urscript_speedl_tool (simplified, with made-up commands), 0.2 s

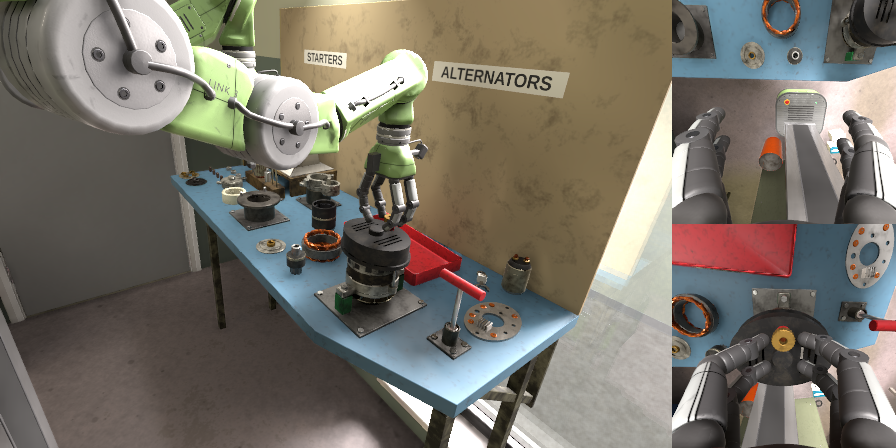R 108 309 677, 0 100 0, 62 0 -79, 31, tips 18 -24 147, 18 23 147, -18 23 147, -18 -23 147. L -171 202 736, 0 100 0, 58 0 -82, 126, tips 18 74 147, 18 -74 147, -18 -74 147, -18 74 147. Base. Camera 500, 2 43 90, 100 -4 0

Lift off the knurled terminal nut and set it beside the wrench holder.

right: speedl(in_tool([0.010, -0.039, 0.003, 0.01, 0.00, 2.10]), a=5)
right: rq_move(192)
right: set_thumb([0.000, 0.000, 0.000])
right: set_index([0.000, 0.000, 0.000])
right: set_middle([0.000, 0.000, 0.000])
right: set_ring([0.000, 0.000, 0.000])
left: speedl(in_tool([0.000, 0.000, 0.000, 0.00, 0.00, 0.00]), a=5)
left: rq_move(0)
left: set_thumb([0.000, 0.000, 0.000])
left: set_index([0.000, 0.000, 0.000])
left: set_middle([0.000, 0.000, 0.000])
left: set_ring([0.000, 0.000, 0.000])
set_base([0.000, 0.000, 0.00])
